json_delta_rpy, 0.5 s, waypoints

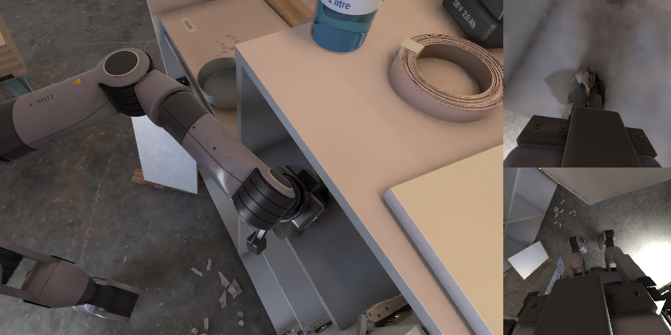R 340 6 1018, 0 0 -100, 0 -100 0, 94. L 585 441 899, 34 52 -78, 84 -54 0, 8. Camera 536 178 1400, -13 49 -86, 95 31 4

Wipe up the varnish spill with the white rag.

{"right": {"position": {"x": 0.9, "y": 0.4, "z": -0.4}, "rotation": {"roll": 0.0, "pitch": 0.1, "yaw": 0.0}}, "left": {"position": {"x": -29.4, "y": 37.3, "z": -5.5}, "rotation": {"roll": 5.5, "pitch": -3.0, "yaw": -0.2}, "grip": 0.04}}
